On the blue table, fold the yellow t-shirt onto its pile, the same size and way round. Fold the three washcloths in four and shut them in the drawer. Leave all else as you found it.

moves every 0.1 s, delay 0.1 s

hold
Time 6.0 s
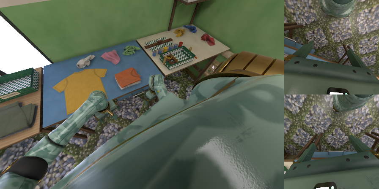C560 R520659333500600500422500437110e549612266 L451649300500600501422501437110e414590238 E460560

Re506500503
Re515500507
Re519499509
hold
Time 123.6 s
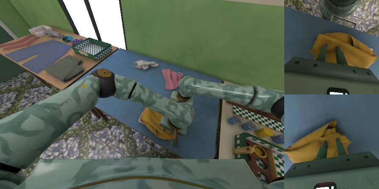C555 R554633323500600501589500455028e613562285 L536634287500600501411500545028e470556304 E500554

hold
L499501500
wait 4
R499505499
L499501500
hold
hold
R499505499499500500496 L499501500500500500495
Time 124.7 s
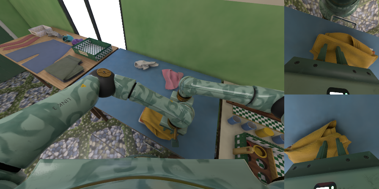C555 R553633323500600500589500455028e613562285 L536634287500600500411500545028e469556304 E500554

hold
R499505499499500500495 L499501500499500500496
R499505499 L498502500
R499506499500500500496 L498501501500500500496
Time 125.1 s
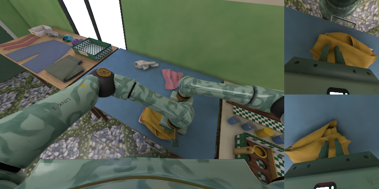C555 R553633323500600500589500455020e613562285 L536634287500600500411500545020e469555304 E500554

hold
R499505499499500500494 L499502500500500500495
L499502501
R499506500499500500497 L499501501
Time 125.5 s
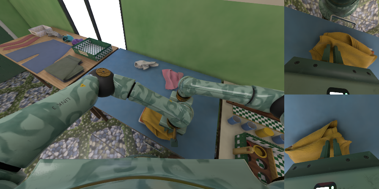C555 R553633323500600501589500455012e613562285 L535634287500600501411500545012e469555304 E500554

L498501501500500500497
R499505499499500500497 L498501501500500500494
hold
R499506500499500501495 L499501501499500500495
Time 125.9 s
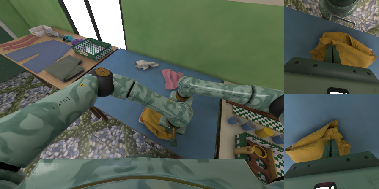C555 R552633323501600501589500455004e613562286 L535634288500600501411500545002e468555304 E500554

R498506500
L498501501
R499505500
L499502501
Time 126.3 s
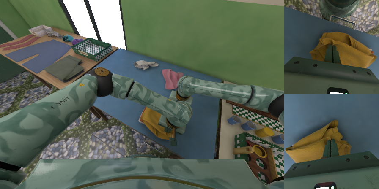C555 R552633323500600500589500455002e612562286 L535634288501600500411501545002e468555305 E500554

hold
L499501501
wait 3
R498500500 L498496501
R498494500 L497491501501500501500
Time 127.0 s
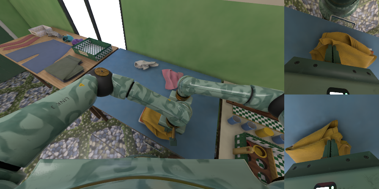C555 R552633323500600500589500455002e612562286 L535633288501600500411501545002e468555305 E500554

R497486501 L497484502
R496478502 L496478502
R494476502500500499500 L495477502
R493476503 L493477503
